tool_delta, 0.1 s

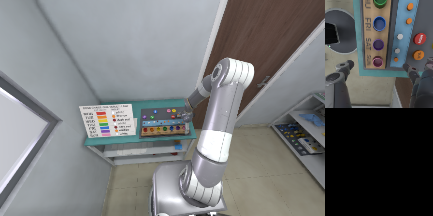R 195 826 520, -1 100 0, -6 0 100, 137, tips 0 -82 176, 30 125 157, 0 79 178, -30 124 157. Base. Camera 920, 0 76 65, 100 0 0

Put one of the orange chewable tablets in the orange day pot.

R519510500499500493484t500508500i500499500m500489500r500500500 B500500500
